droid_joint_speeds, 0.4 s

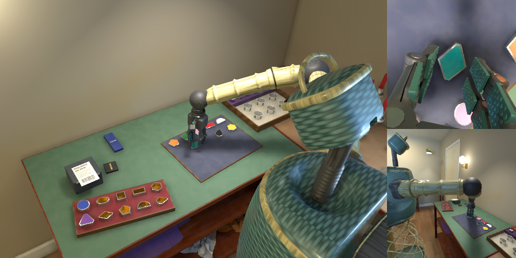R joints 101 49 60 100 94 68 -55, 758 -290 55, 0 0 -100, 98 21 0, 45. Torso joints 643. Camera -117 576 1156, 55 -53 -65, -67 -75 4

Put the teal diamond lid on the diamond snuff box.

[-0.05, -0.02, -0.02, -0.03, -0.03, -0.05, 0.00, 0.60, 0.000]
